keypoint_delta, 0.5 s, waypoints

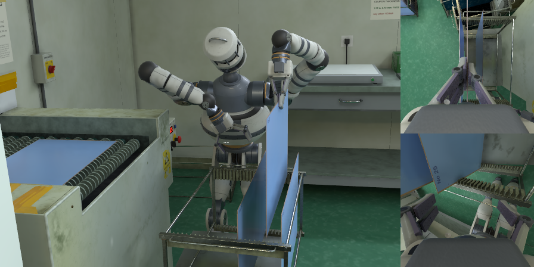R 130 639 1963, 52 86 3, -84 50 23, 120. L 255 388 1651, -10 90 -42, -96 2 26, 1. Camera 686, -1 28 96, 100 4 0

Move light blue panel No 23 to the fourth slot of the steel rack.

R500500501500500499500500499 L501511504505503502497503505
